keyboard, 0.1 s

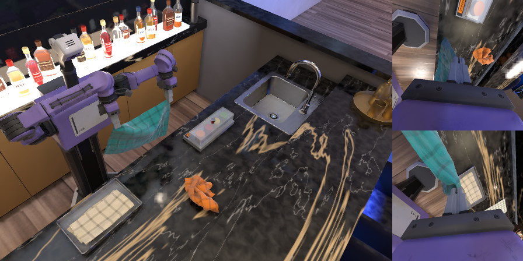R -273 889 830, 19 96 -19, 50 -26 -83, 2. L -61 935 1068, 14 96 -25, 78 -27 -57, 2. Base. Camera 1261, 6 73 68, 100 -8 0

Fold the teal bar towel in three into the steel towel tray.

R> a2 f7 w2 q3 j1 x2 L> a1 r1 w3 i2 e1 x2
